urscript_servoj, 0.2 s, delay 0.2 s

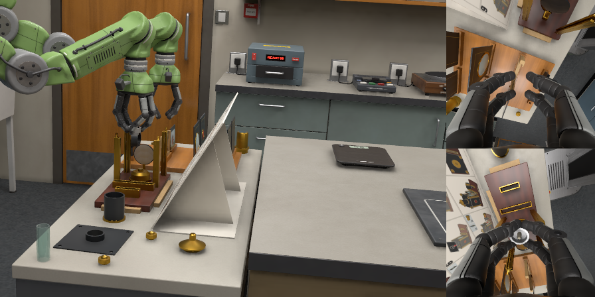R joints -41 20 25 70 113 156 -12, 453 125 179, -1 -1 -100, -97 24 1, 0, tips 21 -5 144, 18 9 145, -18 11 146, -18 -14 146. L joints 23 -7 62 55 55 -142 49, 485 373 171, 0 0 -100, -95 -30 0, 17, tips 18 16 147, 18 -16 147, -18 -16 147, -18 15 146. Torso joints 820. Base. Camera 818 -1436 543, -8 97 -25, 99 9 6
servoj([-0.7157, 0.3501, 0.4420, 1.2137, 1.9706, 2.7187, -0.2088]) # right
rq_move(255) # right
set_thumb([0.021, -0.005, 0.144]) # right
set_index([0.018, 0.009, 0.145]) # right
set_middle([-0.018, 0.011, 0.146]) # right
set_ring([-0.018, -0.014, 0.146]) # right
servoj([0.4067, -0.1156, 1.0834, 0.9530, 0.9634, -2.4776, 0.8607]) # left
rq_move(222) # left
set_thumb([0.018, 0.016, 0.147]) # left
set_index([0.018, -0.016, 0.147]) # left
set_middle([-0.018, -0.016, 0.147]) # left
set_ring([-0.018, 0.015, 0.146]) # left
set_torso([0.820])
set_base([0.000, 0.000, 0.0000])

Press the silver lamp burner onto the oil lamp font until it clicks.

servoj([-0.7699, 0.5678, 0.1332, 1.0992, 2.3273, 2.2635, -0.0269]) # right
set_thumb([0.019, 0.005, 0.139]) # right
set_index([0.018, -0.011, 0.136]) # right
set_middle([-0.018, -0.010, 0.136]) # right
set_ring([-0.018, 0.008, 0.136]) # right
servoj([0.4050, -0.1191, 1.0873, 0.9534, 0.9656, -2.4801, 0.8644]) # left
rq_move(221) # left
set_thumb([0.018, 0.017, 0.146]) # left
set_index([0.018, -0.017, 0.147]) # left
set_ring([-0.018, 0.016, 0.146]) # left
